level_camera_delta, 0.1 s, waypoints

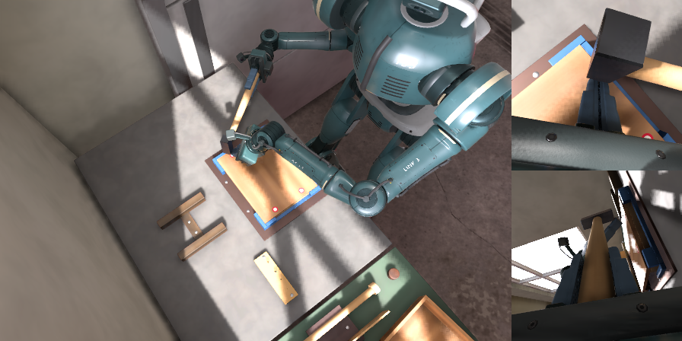R -74 1086 744, -33 -1 -95, 9 100 -4, 29. L -117 1127 539, -53 83 16, 29 0 96, 1. Base. Camera 1185, -5 92 39, 100 5 0

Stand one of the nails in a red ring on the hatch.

R500500501498500502490 L500504500500500499510 B500500500
